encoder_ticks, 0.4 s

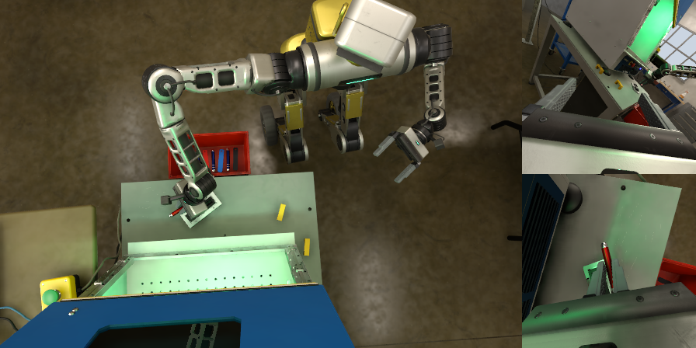R joints 2 113 -33 113 -115 56 104, 333 -569 62, 16 -47 -87, -94 -33 0, 12. L joints -24 29 -2 138 -94 40 -30, 336 90 114, 55 -84 -7, -74 -52 42, 110. Torso joints 302. Base. Camera 440 -352 1284, -13 4 -99, 20 98 1
2071,3328,1676,3333,745,2689,3230,12,1778,2373,2031,3617,979,2506,1706,110,302,0,0,2048

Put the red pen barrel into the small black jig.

2021,3291,1763,3411,681,2748,3263,0,1778,2373,2031,3617,978,2506,1707,110,303,0,0,2048
